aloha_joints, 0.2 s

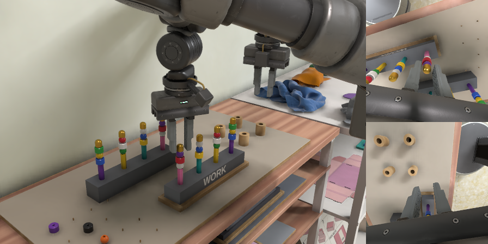R joints 114 0 -102 110 -70 19 100, 417 1 187, 0 0 -100, -98 -18 0, 25. L joints 122 50 -125 127 -70 10 -47, 421 342 149, -1 0 -100, 50 87 0, 23. Torso joints 698. Base. Camera -70 906 521, 60 -70 -39, -76 -65 0
[2.126, 0.871, -2.188, 2.223, -1.224, 0.176, -0.818, 0.21, 1.995, 0.008, -1.789, 1.919, -1.219, 0.327, 1.739, 0.23, 0.698, 0.000, 0.000, 0.000]

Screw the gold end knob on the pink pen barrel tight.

[2.126, 0.879, -2.187, 2.233, -1.223, 0.162, -0.875, 0.08, 1.995, 0.008, -1.789, 1.919, -1.219, 0.327, 1.739, 0.23, 0.698, 0.000, 0.000, 0.000]
